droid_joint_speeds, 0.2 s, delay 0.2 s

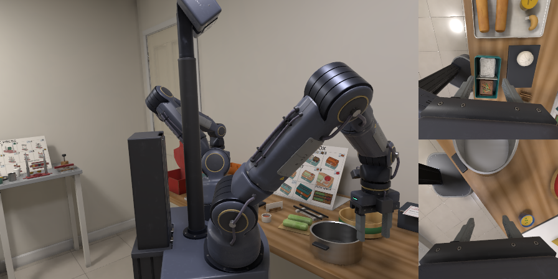R joints 16 32 32 107 -43 59 -53, 440 -173 160, 0 0 -100, 100 7 0, 64. L joints -8 -36 -63 130 -51 61 87, 102 455 161, 0 -1 -100, 89 46 0, 64. Torso joints 590. Base. Camera -50 -862 559, 9 98 -16, 99 -10 -5

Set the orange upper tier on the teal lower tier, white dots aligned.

[0.00, 0.00, 0.00, 0.00, 0.00, 0.00, 0.00, 0.42, 0.00, 0.00, 0.01, 0.00, 0.00, 0.00, 0.00, 0.42, 0.000, -0.179, 0.119, -0.38]
